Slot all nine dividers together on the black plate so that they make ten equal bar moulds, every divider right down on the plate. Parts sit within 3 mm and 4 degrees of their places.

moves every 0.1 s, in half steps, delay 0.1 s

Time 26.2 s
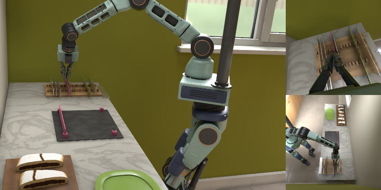C518 R412618693485587547595500530006e499514669

R498528500
R498518500
R498508500
R496504499
R496496499
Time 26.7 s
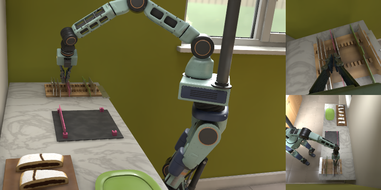C518 R411623693485587548595500530006e497517668

R500486500
R504476501
R509476504498500500500
R513488505
R513502507
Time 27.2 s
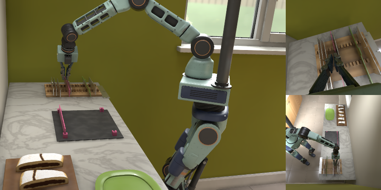C518 R412619693485587547595500530006e498515668

R507504504
hold
R500500500
hold
hold
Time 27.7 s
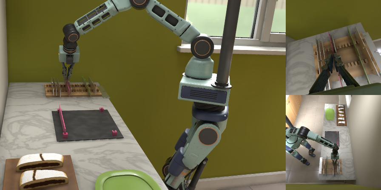C518 R413619694485587547595500530006e499513669

hold
hold
hold
hold
hold
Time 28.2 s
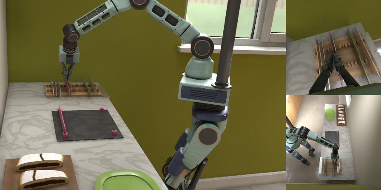C518 R413619694485587547595500530006e499513669

hold
hold
R502498500
R515490505
R529486510e522470513
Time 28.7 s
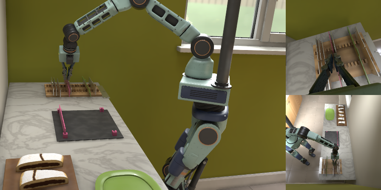C518 R414619694485587547595500530006e499513669

R531506509
R519530506500500500500
R508534502
R504520501
R504508501
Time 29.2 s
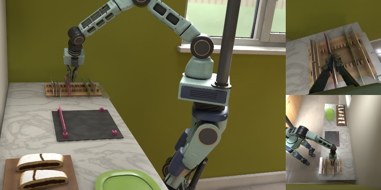C518 R419623695485587547595500530006e501510670

R508504502
R510504502
R512504502
R511504504
R509500504
